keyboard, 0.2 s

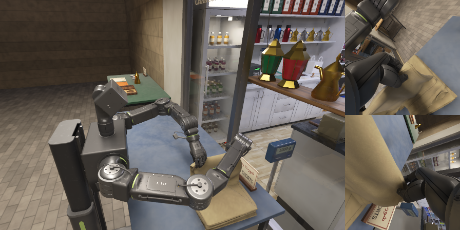R 321 604 771, 39 91 16, -31 -4 95, 0, tips 16 39 101, 17 54 107, 1 49 105, -10 41 101, -24 44 92. L 118 604 708, 10 99 8, -33 -4 94, 1, tips 15 -38 101, 19 -53 106, 4 -51 105, -11 -49 104, -23 -47 92. Base. Camera 835, 0 43 90, 100 0 0

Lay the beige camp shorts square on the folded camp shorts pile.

R> d6 f15 s14 i1 L> d5 f16 s14 x1
